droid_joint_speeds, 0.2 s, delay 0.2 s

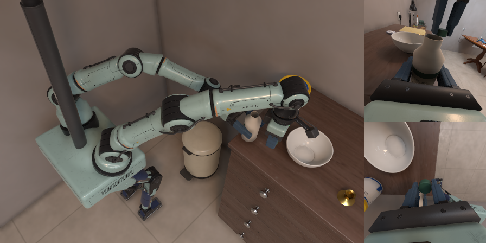R joints 42 20 5 43 -12 98 -145, 291 -565 1083, 1 -1 -100, -98 -21 -1, 33. L joints -48 68 3 55 82 32 65, 326 -479 1014, -1 -98 -18, -100 1 0, 59. Torso joints 286. Camera -216 -719 1855, 38 43 -82, 72 -69 -4

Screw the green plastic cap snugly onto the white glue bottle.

[-0.34, -0.35, 0.12, 0.76, -0.11, -0.30, 0.27, 0.75, 0.00, 0.01, -0.01, -0.01, -0.01, 0.00, 0.01, 0.48, 0.000]
